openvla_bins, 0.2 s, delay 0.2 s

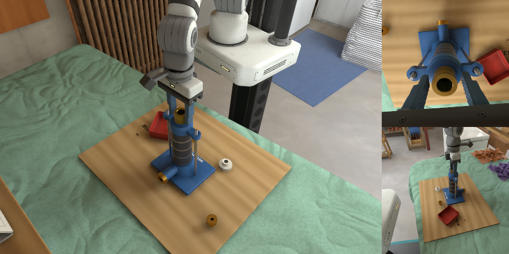R -26 -34 738, 1 70 71, -72 -49 49, 50. Camera 1538, 0 -70 -71

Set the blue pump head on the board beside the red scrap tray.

128 128 128 128 128 128 23
